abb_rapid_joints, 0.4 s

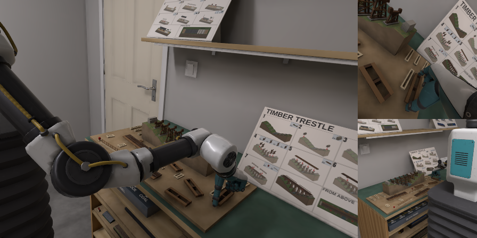R joints 18 39 74 43 -58 -10, 512 -517 28, 1 -1 -100, 100 -3 1, 58, tips 15 -2 125, 15 98 126, 6 43 72, -10 40 64, -21 39 58. Torso joints 410. Base. Camera -37 -742 462, 74 59 -32, 65 -76 9
MoveAbsJ [18.2,39.4,73.8,43.1,-57.7,-10.3], vmax, fine, tool0;
g_MoveTo 58.1;
Set_thumb [15.1,-2.5,125.1];
Set_index [15.0,97.9,126.1];
Set_middle [6.4,43.5,72.1];
Set_ring [-9.7,40.1,64.4];
Set_little [-21.0,39.2,58.1];
Set_torso [410.3];
Set_base [0.0,0.0,0.0];

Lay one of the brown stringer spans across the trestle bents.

MoveAbsJ [18.1,40.5,75.8,43.4,-59.2,-8.9], vmax, fine, tool0;
g_MoveTo 43.1;
Set_thumb [15.2,12.3,126.7];
Set_index [15.1,81.1,128.1];
Set_middle [6.4,43.5,68.1];
Set_ring [-9.7,40.1,59.7];
Set_little [-20.8,39.3,54.5];
